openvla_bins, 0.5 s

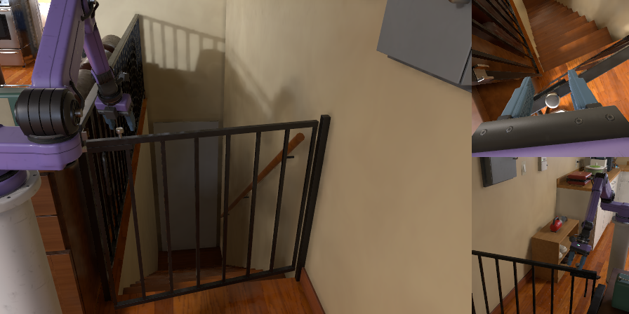R -369 -105 1166, -1 58 82, 100 7 -4, 56. Camera 1346, 4 -88 -47

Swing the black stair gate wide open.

159 123 157 131 185 155 5
